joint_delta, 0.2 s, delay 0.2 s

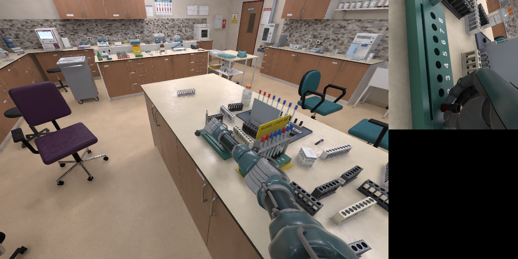R joints 52 39 -37 50 11 -77 40, 631 -524 56, -29 -27 -92, 70 -71 -1, 9, tips 14 36 124, 22 59 123, 4 60 122, -12 69 122, -28 71 110. Torso joints 895. Base. Head -29 35. Camera 132 -47 653, 71 -39 -58, -48 -88 0

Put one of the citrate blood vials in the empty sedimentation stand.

R508510505526504472490507t500496500i500505501m500504500r500504500l500504500 B500500500 E501499
